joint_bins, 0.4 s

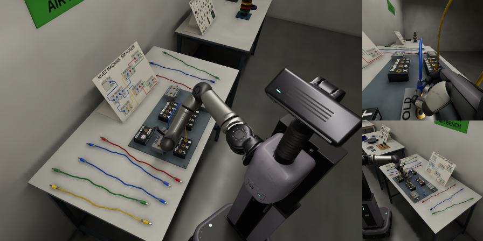R joints 63 102 69 112 49 99 37, 138 -557 50, 0 -73 -68, -100 -4 5, 2, tips 19 28 90, 15 48 92, 5 38 53, -9 36 47. Torso joints 831. Base. Camera 606 153 1118, -40 -51 -76, -81 58 4

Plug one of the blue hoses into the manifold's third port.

102 141 134 152 87 108 120 0 128 128 128 128 128 128 128 128 128 128 128 128 128 128 128 128
